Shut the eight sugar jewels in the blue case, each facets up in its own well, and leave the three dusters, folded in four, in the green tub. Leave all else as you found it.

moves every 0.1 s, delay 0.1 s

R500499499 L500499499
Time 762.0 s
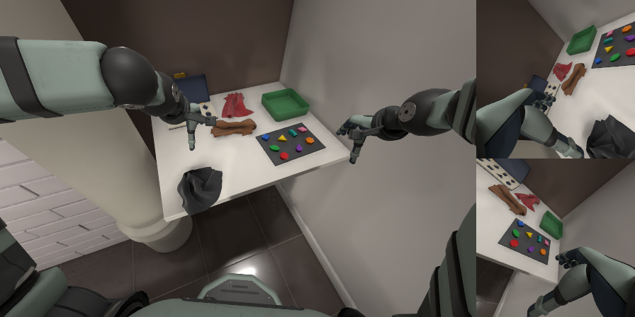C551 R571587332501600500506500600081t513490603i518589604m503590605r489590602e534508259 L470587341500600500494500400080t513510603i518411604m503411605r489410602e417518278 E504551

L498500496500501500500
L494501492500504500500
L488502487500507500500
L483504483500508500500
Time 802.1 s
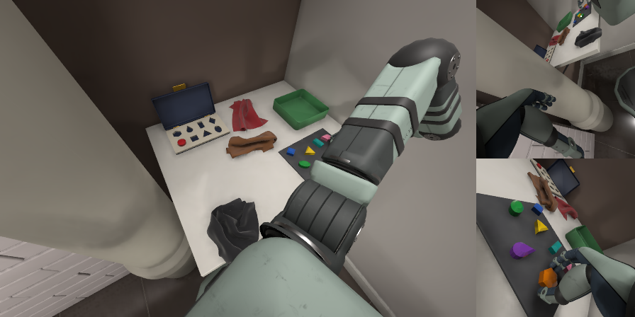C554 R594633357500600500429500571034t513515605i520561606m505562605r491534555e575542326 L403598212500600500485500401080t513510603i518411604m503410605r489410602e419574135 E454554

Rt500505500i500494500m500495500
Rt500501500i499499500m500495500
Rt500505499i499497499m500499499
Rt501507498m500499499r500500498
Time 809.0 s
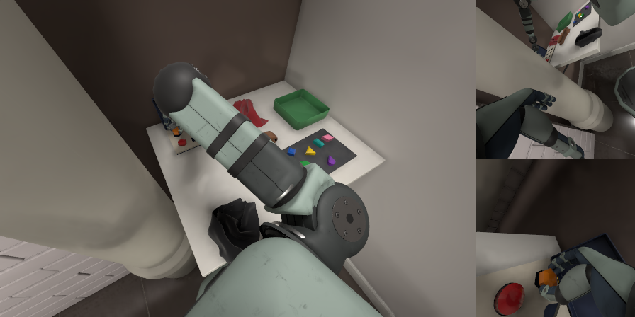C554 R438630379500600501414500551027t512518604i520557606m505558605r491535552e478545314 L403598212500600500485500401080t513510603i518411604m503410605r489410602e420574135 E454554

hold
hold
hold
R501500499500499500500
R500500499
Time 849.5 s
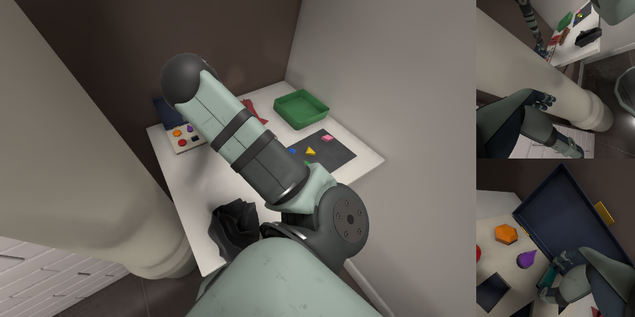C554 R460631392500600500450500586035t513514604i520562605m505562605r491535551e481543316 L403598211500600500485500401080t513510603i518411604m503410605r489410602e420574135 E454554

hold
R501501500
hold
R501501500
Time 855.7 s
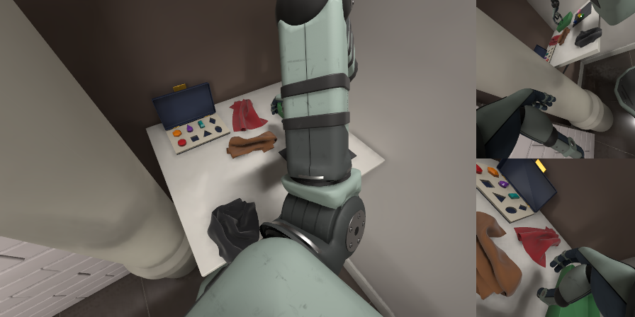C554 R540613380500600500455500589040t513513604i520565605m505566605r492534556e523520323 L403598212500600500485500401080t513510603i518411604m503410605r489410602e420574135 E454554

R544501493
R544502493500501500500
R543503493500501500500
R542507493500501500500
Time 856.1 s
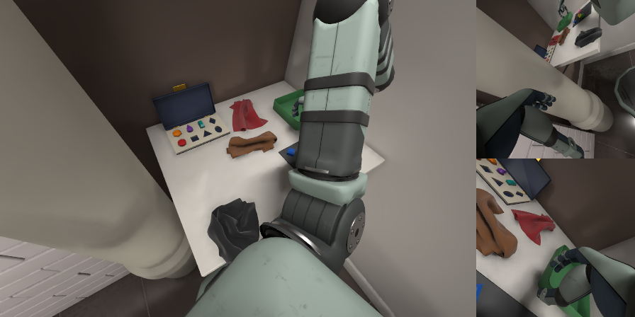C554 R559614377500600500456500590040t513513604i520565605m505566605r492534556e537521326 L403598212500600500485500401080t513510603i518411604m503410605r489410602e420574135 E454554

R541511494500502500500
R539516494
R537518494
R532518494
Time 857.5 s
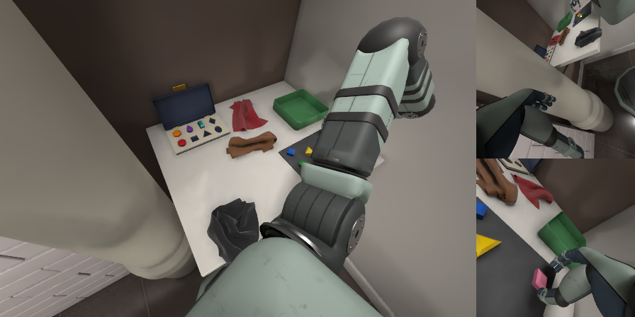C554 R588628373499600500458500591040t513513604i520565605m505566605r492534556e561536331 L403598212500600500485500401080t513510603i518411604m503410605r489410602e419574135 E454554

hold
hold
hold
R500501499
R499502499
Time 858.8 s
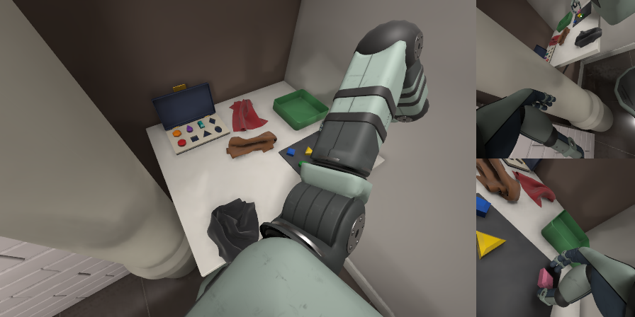C554 R586631372500600500459500591040t513513604i520565605m505566605r492534556e561538332 L403598212500600500485500401080t513510603i518411604m503410605r489410602e419574135 E454554

R500503499
R500504499
hold
R501501500
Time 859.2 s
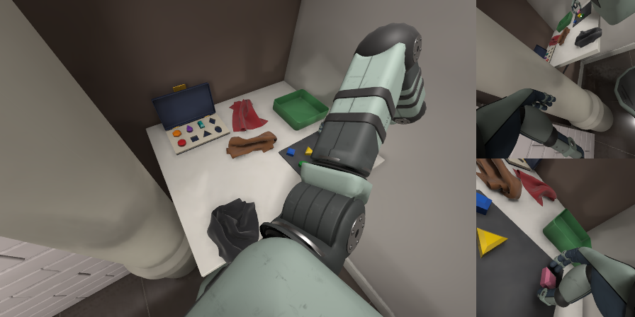C554 R586633372499600500459500591040t513513604i520565605m505566605r492534556e562539333 L403598212500600500485500401080t513510603i518411604m503410605r489410602e419574135 E454554

hold
hold
R500499499
Rt500503500i500497500m500497500
Rt500505500i500495500m500495500
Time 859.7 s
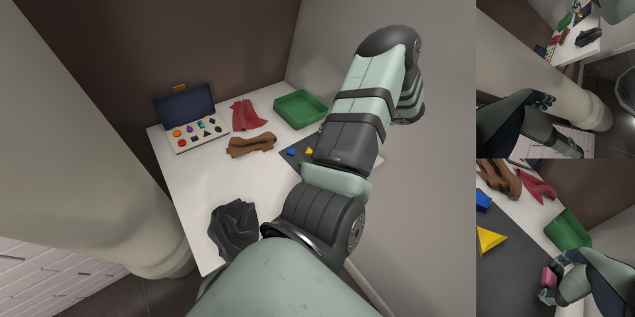C554 R587634373499600500459500591040t513513604i520565605m505565605r492534556e562539333 L403598212500600500485500401080t513510603i518411604m503410605r489410602e419574135 E454554

hold
Rt500504500i500496500m500495500
Rt500503500i500496500m500495500
Rt500503500i500496500m500495500
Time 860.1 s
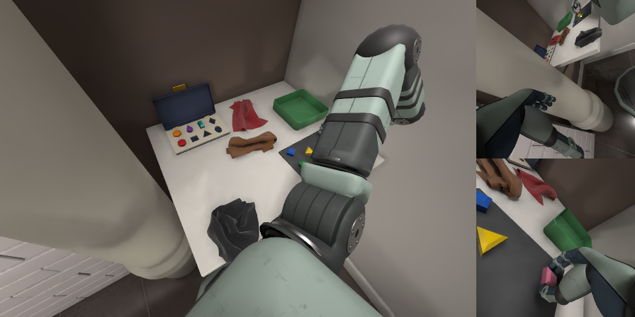C554 R587633373499600500459500591029t513518604i520560605m505559605r492534556e562539333 L403598212500600500485500401080t513510603i518411604m503410605r489410602e419574135 E454554

Rt500503500i500496500m500495500
Rt500504500i500496500m500495500
Rt500501500i500496500m499500500
Rt500499500i500496500m500501500
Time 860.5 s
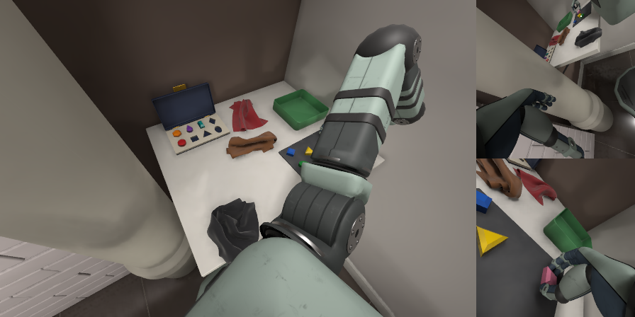C554 R587633373499600500459500591022t513520604i520555605m505555606r492534556e562539333 L403598212500600500485500401080t513510603i518411604m503410605r489410602e419574135 E454554

Rt500503499i499500500m500498499r500500499
Rt500506499i499500500m500496499r500500498
Rr500500497
Ri500499499
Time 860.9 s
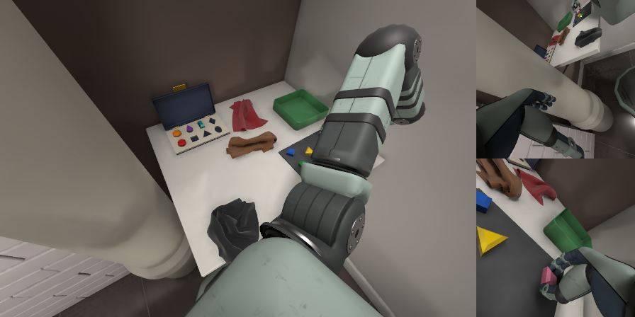C554 R587633373499600500459500591022t513520604i520555605m505554605r492534554e562539333 L403598212500600500485500401080t513510603i518411604m503410605r489410602e419574135 E454554

Ri500498499r500500498
Rr500501498
hold
hold
hold
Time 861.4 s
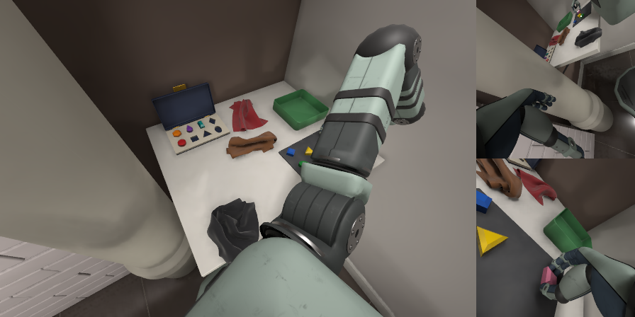C554 R587633373499600500459500591021t513521604i520555605m505554605r492535551e562539333 L403598212500600500485500401080t513510603i518411604m503410605r489410602e419574135 E454554

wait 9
R500496499
R500492499
R498487500
R496484500500501500500
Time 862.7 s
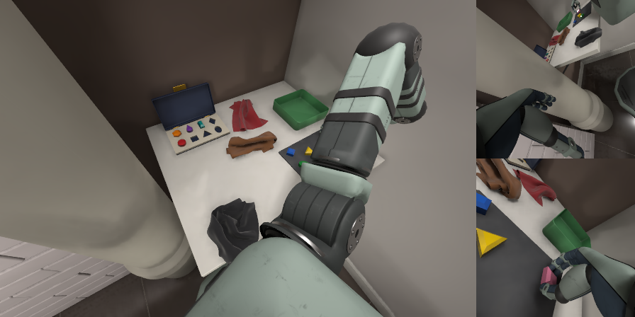C554 R587632372500600500459500591021t513521604i520555605m505554605r492535551e562538332 L403598212500600500485500401080t513510603i518411604m503410605r489410602e419574135 E454554

R491480501500502500500
R485477502500503500500
R479476503500504500500
R474476505500506500500
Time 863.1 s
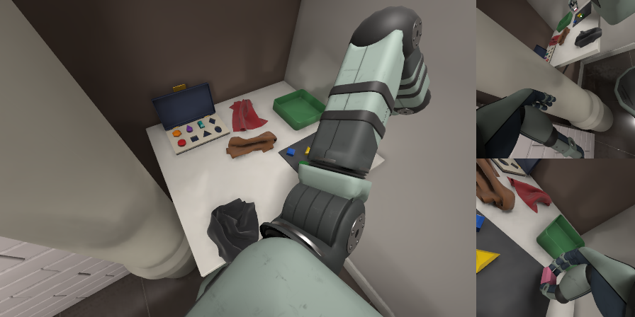C554 R582624373500600500461500592021t513521604i520555605m505554605r492535551e555532331 L403598212500600500485500401080t513510603i518411604m503410605r489410602e419574135 E454554

R468479507500507500500
R463484507500508500500
R460488508500508500500
R458492508500509500500
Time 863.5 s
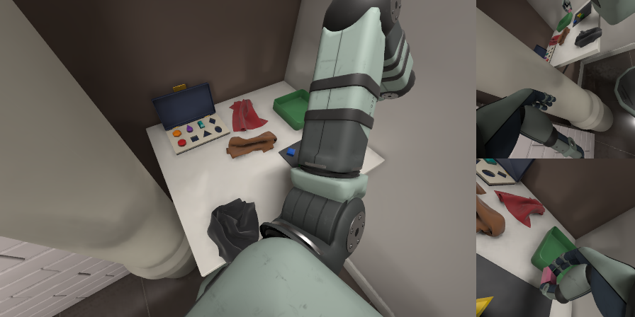C554 R569615377500600500471500596021t513521604i520555605m505554605r492535551e539524328 L403598212500600500485500401080t513510603i518411604m503410605r489410602e419574135 E454554

R457496509500510500500
R456498509500510500500
R456499509500509500500
R456500509500509500500
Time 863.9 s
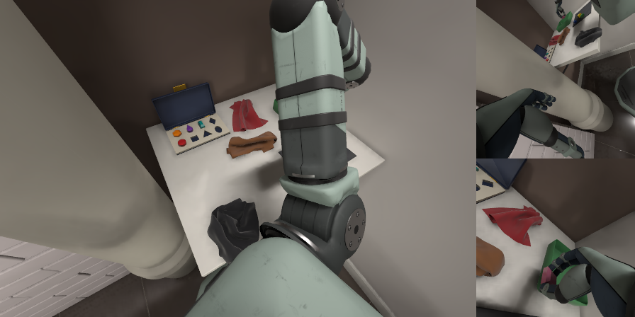C554 R550613381500600500486500599021t513521604i520555605m505554605r492535551e519522325 L403599212500600500485500401080t513510603i518411604m503410605r489410602e420574135 E454554

R455500509500510500500e451511484
R455500509500510500500e453513482
R455499510500510500500t499504499i500499500e458513480
R456499510500510500500e464513480
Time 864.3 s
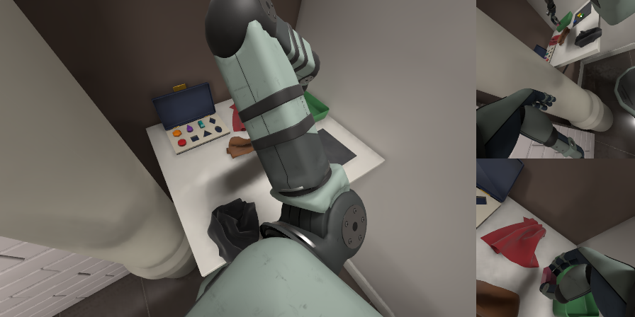C554 R530612385500600500500500600021t513521604i520555605m505554605r492535551e498525318 L403598212500600500485500401080t513510603i518411604m503410605r489410602e420574135 E454554

R455500510500510501500e468514481
R456500510500510501500
R456500510500510500500
R456500510500510500500e489505489
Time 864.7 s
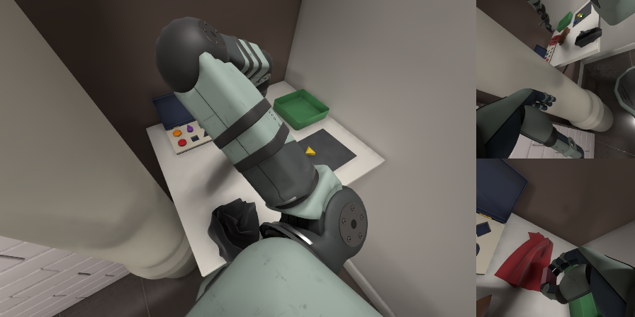C554 R509612390500600500515500599021t512521604i520555605m505554605r492535551e484531309 L403598212500600500485500401080t513510603i518411604m503410605r489410602e420574135 E454554

R457502509500509500500e498500496
R459504509500509500500e496505500
R461507509500509500500
R463510509500508500500
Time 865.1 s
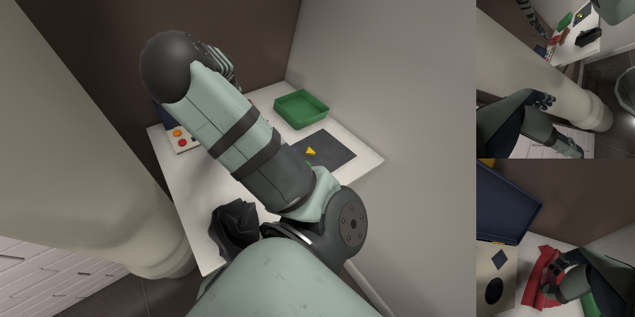C554 R490613394500600500530500596021t512521604i520555605m505554605r492535551e481533306 L403598212500600500485500401080t513510603i518411604m503410605r489410602e420574135 E454554

R468514508501507501500
R474516506501506501500
R481517505500505500500
R486518503500503500500
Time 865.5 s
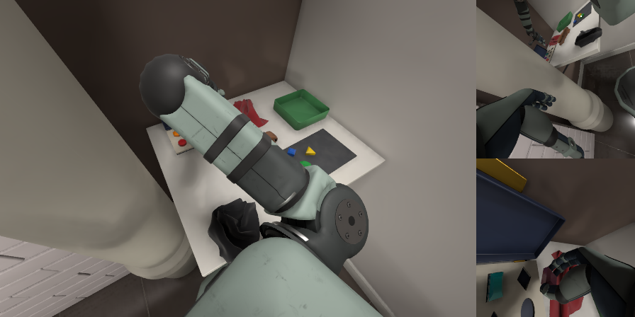C554 R475619397500600500540500592021t512521604i520555605m505554605r492535551e477541309 L403598212500600500485500401080t513510603i518411604m503410605r489410602e420574135 E454554

R491517502500502500500
R496513501
R500509500
R501506500
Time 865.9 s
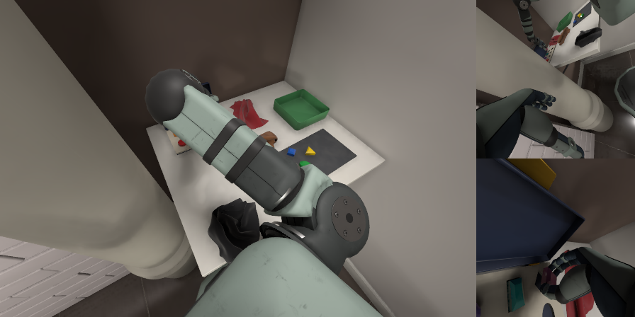C554 R470626398500600500544500590021t512521604i520555605m505554605r492535551e476547311 L403598211500600500485500401080t513510603i518411604m503410605r489410602e420574135 E454554

R501503500
R501501500
hold
hold
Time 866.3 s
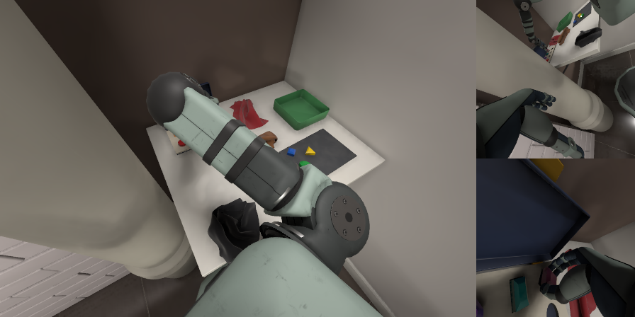C554 R470628398500600500543500590021t512521604i520555605m505554605r492535551e475548312 L403598211500600500485500401080t513510603i518411604m503410605r489410602e420574135 E454554

hold
R502500500
R503500500
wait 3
R502501501500501500500
R503502501t501504500
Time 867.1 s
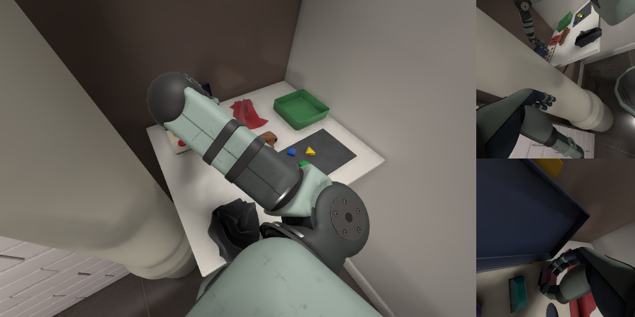C554 R470628398500600500543500590021t512521604i520555605m505554605r492535551e475548312 L403598211500600500485500401080t513510603i518411604m503410605r489410602e420574135 E454554

R503503501500502500500
R503503501
R502504501500501501500
R502503500500501501500
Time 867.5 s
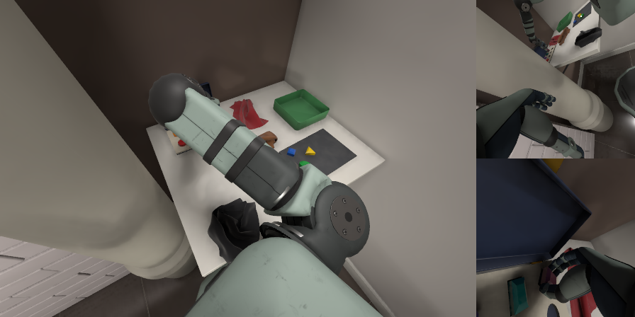C554 R471630399500600500545500589021t513520605i520555605m505554605r492535551e476549313 L403598211500600500485500401080t513510603i518411604m503410605r489410602e420574135 E454554

R502501500500501500500
R502500500
hold
hold
hold
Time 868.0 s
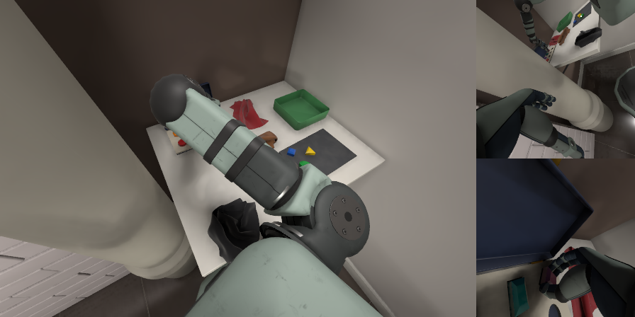C554 R471630399500600500546500589021t513520605i520555605m505554605r492535551e476549313 L403598211500600500485500401080t513510603i518411604m503410605r489410602e420574135 E454554

R501501499
R501502499
hold
R502501500
hold
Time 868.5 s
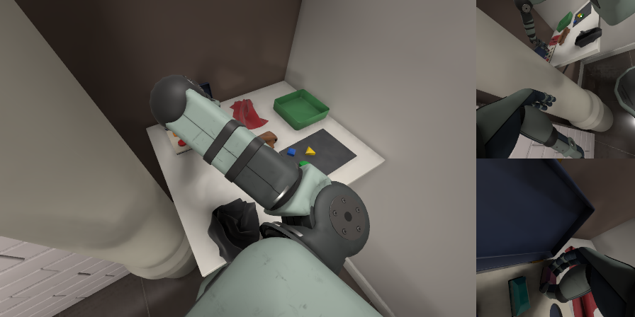C554 R471631399500600500546500589021t513520605i520555605m505554605r492535551e476550313 L403598211500600500485500401080t513510603i518411604m503410605r489410602e420574135 E454554

R502501500
hold
R501501500
hold
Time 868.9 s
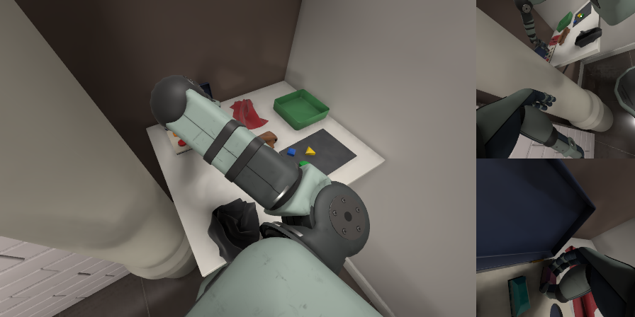C554 R471632399500600500546500589021t513520605i520555605m505554605r492535551e475550313 L403598211500600500485500401080t513510603i518411604m503410605r489410602e420574135 E454554

R501501500t499504499
hold
R501501499
hold
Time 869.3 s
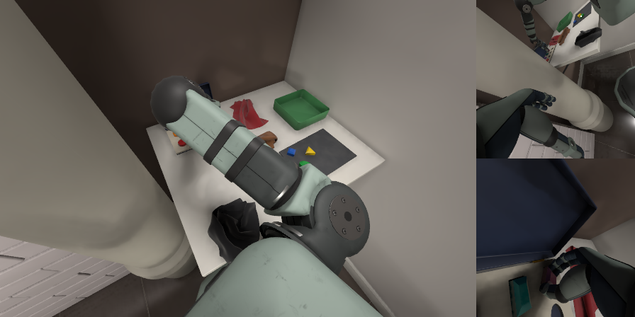C554 R471632399500600500547500589021t513521605i520555605m505554605r492535551e475550314 L403598212500600500485500401080t513510603i518411604m503410605r489410602e420574135 E454554

R501500500
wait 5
Rt500503499m500498499
Rt500501500m500499500
R502499500t500499500i500501500m500501500
hold
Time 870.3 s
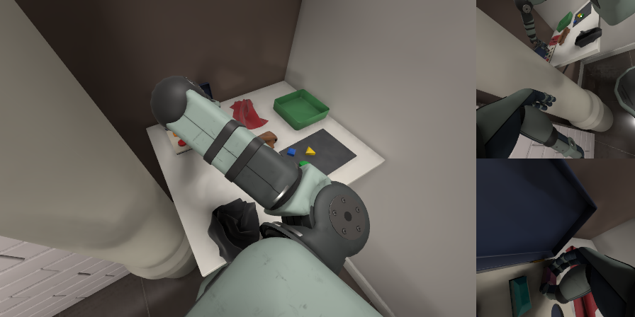C554 R471632399500600500547500589022t513520605i520555605m505554605r492535551e475550314 L403598212500600500485500401080t513510603i518411604m503410605r489410602e420574135 E454554

Rt500499500i500502500m500501500
Rt500499500m500501500
Rt500497500i500503500m500503500
Rt500496500i500505500m500507500r500500501
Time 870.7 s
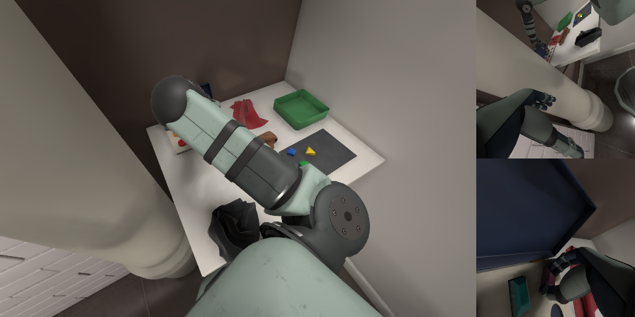C554 R471632399500600500546500589025t513518605i520557605m505556605r492535551e476550314 L403598211500600500485500401080t513510603i518411604m503410605r489410602e420574135 E454554

Rt500498500i500505500r500499503
Rr500499503
Rm500501500r500499503
hold
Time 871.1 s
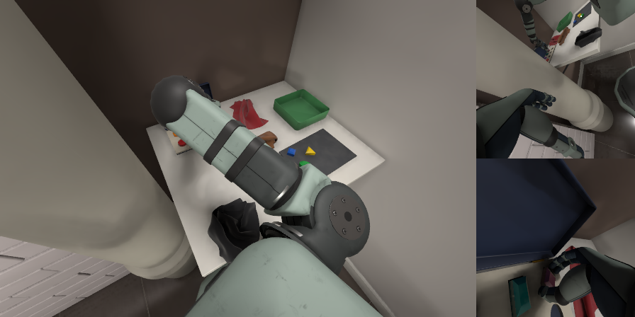C554 R471632399500600500546500589034t513516605i520562605m505562605r492534554e476550314 L403598211500600500485500401080t513510603i518411604m503410605r489410602e420574135 E454554

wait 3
R501497500
R501494500
R501491499
R501488499
